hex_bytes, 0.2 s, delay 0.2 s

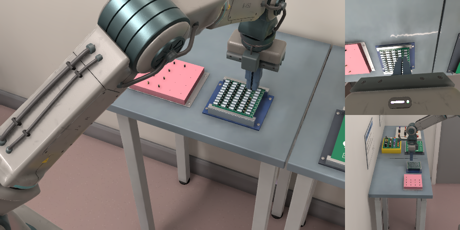R 133 787 763, 0 100 0, 90 0 -43, 3. Camera 1651, -4 76 65, 100 5 0

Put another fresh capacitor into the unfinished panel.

7FC7FA82A800800800FFF
